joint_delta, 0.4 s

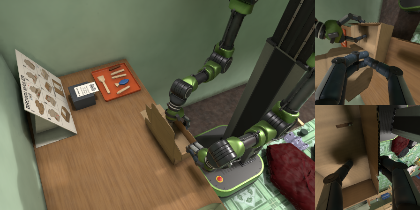R joints -21 1 102 2 -77 -151, 450 -23 37, -27 26 -93, -96 0 28, 47, tips 0 -44 151, 12 19 146, -12 21 146. L joints 7 8 102 14 -110 -90, 508 135 115, 4 -79 -61, -2 61 -80, 0, tips 0 1 136, 12 -6 141, -12 -5 141. Torso joints 652. Base. Camera 915 513 1019, -34 -56 -76, -88 46 5

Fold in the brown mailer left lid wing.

R502507472509494498503t500494500i500499500m500497499 L593598354517525404509t500513509i500493506m500492506 B500500500
